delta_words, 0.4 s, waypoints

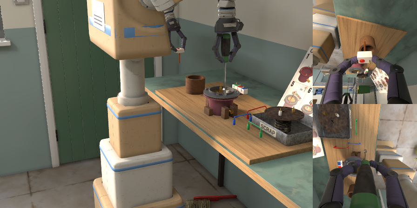R 248 313 1352, 2 100 -2, -93 2 -37, 16, tips 0 -16 145, 0 17 146. L 105 373 1842, 29 88 -39, 80 0 60, 31, tips 0 24 146, 0 -23 146. Base. Camera 591, 0 34 94, 100 1 0

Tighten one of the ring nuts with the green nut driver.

R left 22 away 62 ccw 52 close 15t500524488i500465481 L close 15t500488496i500516494 B500500500
